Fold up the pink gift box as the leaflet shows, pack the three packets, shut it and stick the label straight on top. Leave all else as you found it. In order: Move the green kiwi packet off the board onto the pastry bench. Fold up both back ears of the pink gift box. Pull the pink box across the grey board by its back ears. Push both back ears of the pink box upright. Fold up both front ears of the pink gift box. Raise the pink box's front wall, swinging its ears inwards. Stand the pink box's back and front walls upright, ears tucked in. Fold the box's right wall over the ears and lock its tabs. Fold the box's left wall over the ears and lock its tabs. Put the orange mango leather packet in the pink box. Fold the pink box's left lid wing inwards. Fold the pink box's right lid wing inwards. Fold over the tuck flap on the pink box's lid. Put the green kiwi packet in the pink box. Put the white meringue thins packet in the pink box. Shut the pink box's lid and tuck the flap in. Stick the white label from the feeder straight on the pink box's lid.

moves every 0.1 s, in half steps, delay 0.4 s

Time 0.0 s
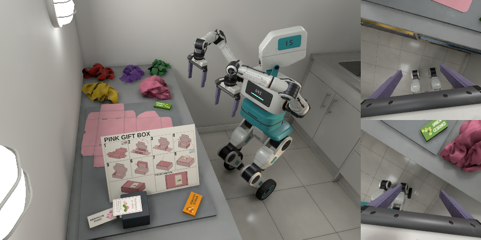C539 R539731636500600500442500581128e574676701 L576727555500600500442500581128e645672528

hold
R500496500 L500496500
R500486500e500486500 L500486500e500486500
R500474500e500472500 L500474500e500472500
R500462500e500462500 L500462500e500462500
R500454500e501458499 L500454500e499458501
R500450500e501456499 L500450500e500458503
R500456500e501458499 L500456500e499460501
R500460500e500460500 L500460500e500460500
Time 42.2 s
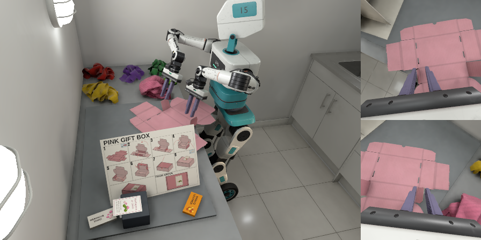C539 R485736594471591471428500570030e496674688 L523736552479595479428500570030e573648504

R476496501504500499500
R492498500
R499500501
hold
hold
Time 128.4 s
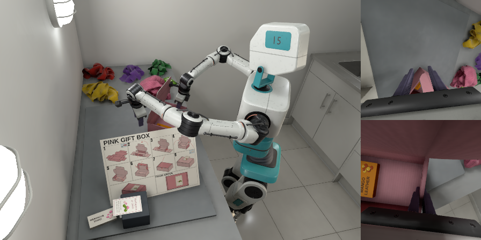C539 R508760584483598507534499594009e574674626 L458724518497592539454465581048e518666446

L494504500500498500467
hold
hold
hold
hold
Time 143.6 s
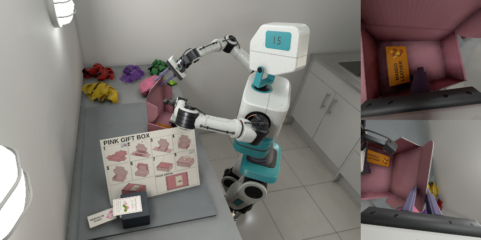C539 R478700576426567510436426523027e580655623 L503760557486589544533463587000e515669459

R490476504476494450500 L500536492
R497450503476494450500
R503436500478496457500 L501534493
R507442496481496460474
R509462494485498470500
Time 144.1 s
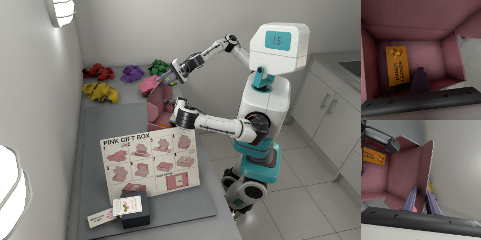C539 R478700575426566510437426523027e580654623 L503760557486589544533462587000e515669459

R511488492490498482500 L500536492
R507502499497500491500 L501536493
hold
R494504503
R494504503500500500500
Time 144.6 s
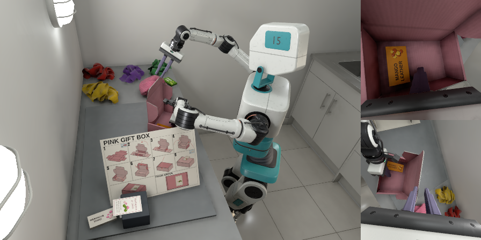C539 R480686574457590491413462531013e573651611 L503760557487589544533462587000e515669459

hold
hold
R494516506497502497500
R494528506
R500530503500502500500
R511526497503502503500e518498527
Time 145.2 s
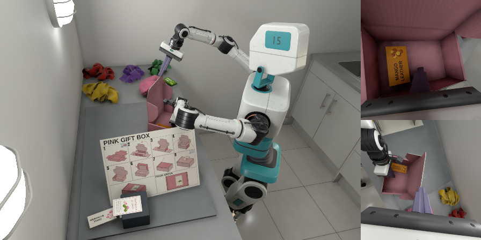C539 R482686574461591490412465531000e572651609 L503760557486589544533462587000e515669459

R521534493504502507500
R528542492506500509500
R530550490506500509500
R526554492506500509500
R520556495506500509500
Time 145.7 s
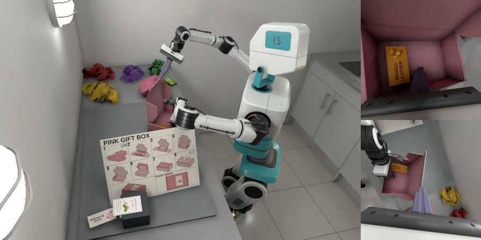C539 R483689574459591491413464533000e574652613 L503760557486589544533462587000e515669459

R516556496504500510500
R507558499504502510500e511508517
R499560501507502510500
R486558506507500510500
R479556510504500510500
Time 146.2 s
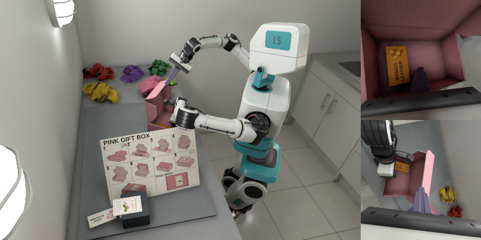C539 R491699571449586496417453531000e581653623 L503760557486589544533462587000e515669459

R472548511506502511500
R479534510506502511500 L502526490
R524508504 L500478480492498500500e507474493
R574486503500502500500 L502422465490498504500e519442473
R592482522493518501500 L505378451490498510500e530426451
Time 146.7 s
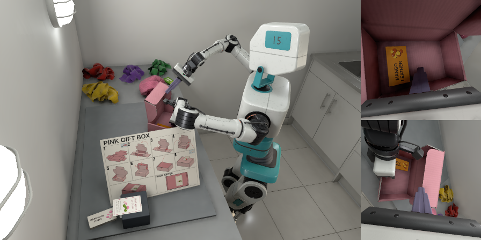C539 R491713571440580501424442528000e581657627 L503760557486589544533462587000e515669459

R584494549484536504500e556492540 L505370436489498511500e539426442
R564510574477550505500e556504543 L494378425487496513500e543432438
R549518592474560505500e553516543 L485382419484492515500
R533520602472562505500e549526539 L478386412484488515500
R520518606472562505500e545528534 L473386409486488517500
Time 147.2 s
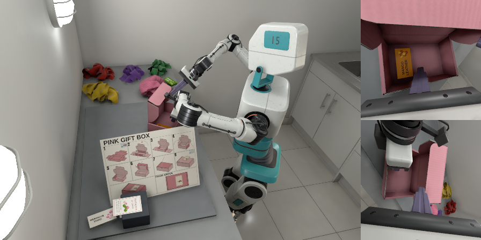C539 R501714574435576505429438533000e588656632 L504745550483591539533468589000e519659453

R506518609472562505500e537526526 L468388408484486518500
R496516610473562507540e528524520 L465392405483486517540
R492514612473562507540e522524517 L463396399483486517540
R492514609473562507540e518520513 L459408392484484515540
R492512609473562507540e511518509 L450436381489478511540
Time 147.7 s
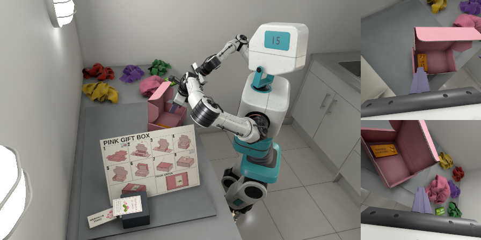C539 R513718599437575521463448577000e603661643 L499713528467591526529484594000e532644436

R492514609473562507540e506514506 L443464371494474506540
R492514609473562507538 L439482367499472504540
R492514606474562508500 L438492365500470503540e506554446
R489518603474562508500 L438496365499470501525e503552455
R484522600474558508500 L436498366499472501500e509540463
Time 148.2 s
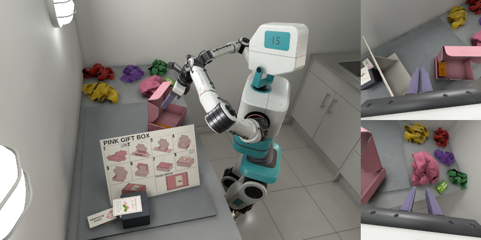C539 R512722629449579534519471594040e609667647 L488688500452587508515499599017e543641424

R474532596483538506500 L436502366497472503500e512532469
R464542592491518503500 L435510368497472503500e507532476
R455550586499506501500 L435532376500476497500e502532482
R450554580 L435556385501482493500
R447558574 L434568393501486493500
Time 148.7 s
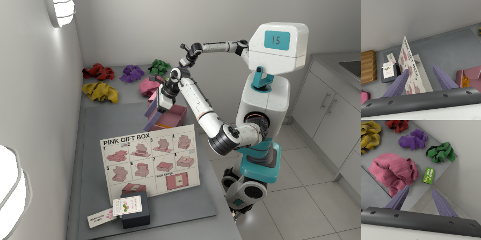C539 R509727658465586538570497571078e607671648 L471685464450586495490499599082e546653410

R451560567 L437574399503488492500
R468556545 L437576402503488492500
R484552518 L437578402503486492500
R493532504 L441574406501488493500
L444570412501488493500
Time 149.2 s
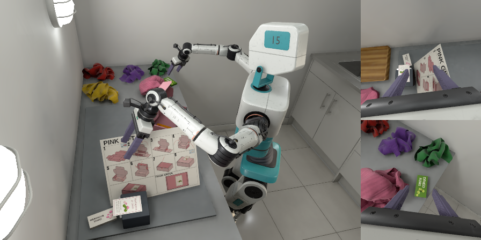C539 R498740681468587537576501565078e593679643 L454695432455588487470499596082e545661406

R499500499 L450582426501490496500
L457606444500494497500
L466610463
L476592481
L487560493
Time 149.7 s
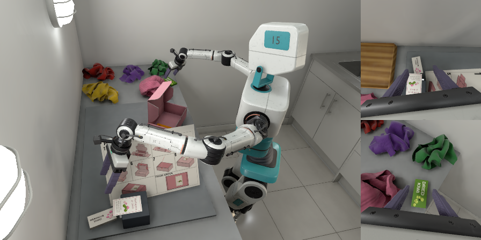C539 R493751688467587538576501565078e587685639 L438716406466593485459499591082e535666413

L496526499
hold
hold
hold
hold
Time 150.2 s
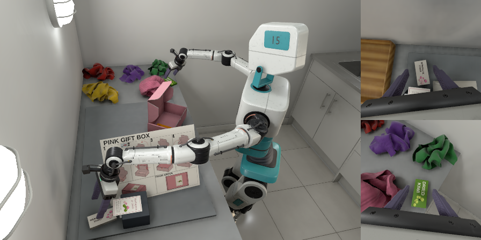C539 R493751687467586538576500565078e587685639 L430740397468593485457500590082e526678421

L501498501
R504498499 L503496500
L504496499
hold
hold
hold
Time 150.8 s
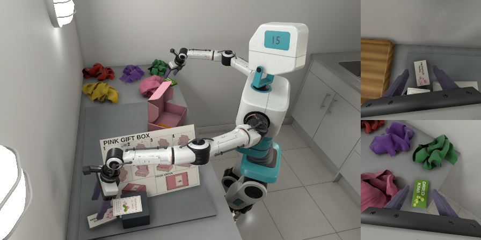C539 R493751687467587538576500565078e587685639 L430740397467593485457500590082e526678421

R500514500500500500497 L500524500500498500497
R500526500500502500500 L500546500
R499534501 L499554499500498500500e499514501
R499532501499500499497 L500554500499498501497
R500532500 L500552500
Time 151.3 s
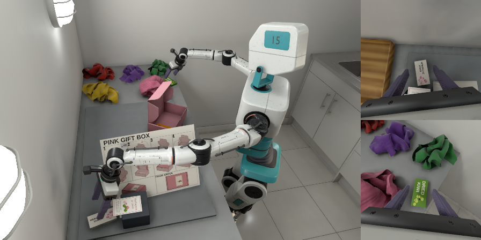C539 R494751687467586538576501565078e588685640 L430740397467593484457500590082e527678420

R500532500500500500500 L500550500500498500497
R500524500 L499540501
R500518500 L499530501500500500497
R500508500 L501516499
R500502500500500500497
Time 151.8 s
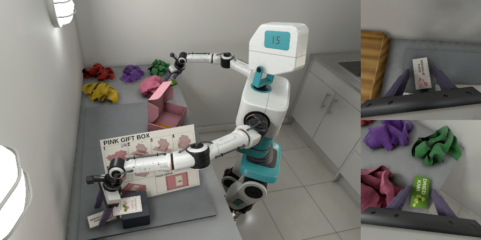C539 R494760687468587537576500565072e586689638 L431755397467593483455500589073e527682419

R500500500500500500497 L500500500
R500502500500500500496 L500500500500500500497
R500500500500500500497
R500500500 L500500500500500500497
R500500500500500500497
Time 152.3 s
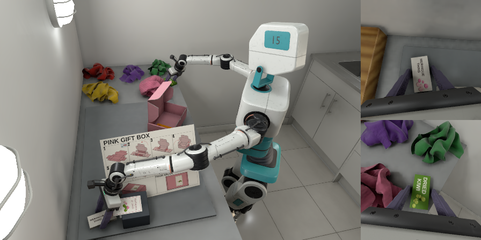C539 R494763688468587538576500565070e586691638 L430760397467593483455500589070e526685420

L500500500500500500497
R500500500500500500497
L500500500500500500497
R500500500500500500497
L500500500500500500497
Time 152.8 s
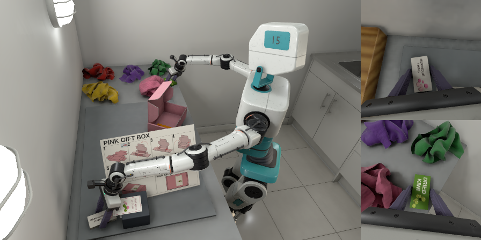C539 R494763687468587538576500565063e586691638 L430760397467593483455500589061e526685420

R500500500500500500497
L500500500500500500497
hold
R500498500 L500498500
R500490500 L497488500
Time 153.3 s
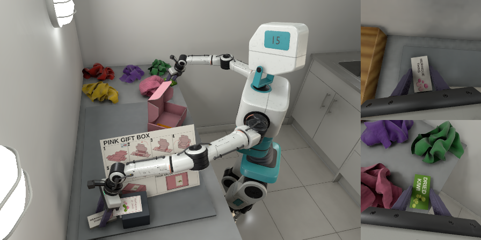C539 R494763687468587538576500565055e586691638 L430760397467593483455500589056e526685420

R500478500e500484503 L493476499500500503500
R504466499e506472509 L486466497497500506500
R510458496e514476514 L482462496496500507500
R517460492e524478519 L482454498496500507500
R523462489e530476521 L487448498496500507500
R527464490e534472520 L493440499497500506500
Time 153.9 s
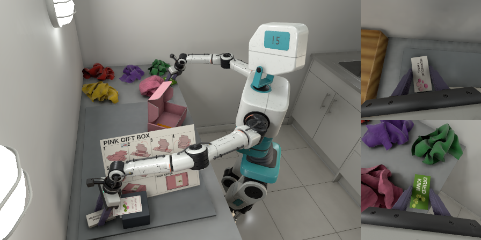C539 R494760687468587538576500565055e586690638 L429757397466592483455500589054e526685420

R526464489e532480519 L499438499499500504500
R521472490e525488514 L503442500
R516480493e517488509 L507448501
L504470501
R501496499 L501490501
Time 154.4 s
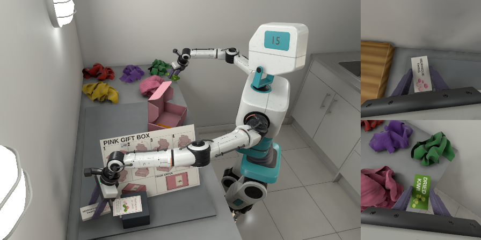C539 R499749685467587538576500565055e593683643 L426743396460590480455500589054e527679419

hold
hold
R506494477500496500500 L510482507500502500500
R513486453500492500500 L520458517499504501500
R523476429500488500500 L532434527500506503500e539468462
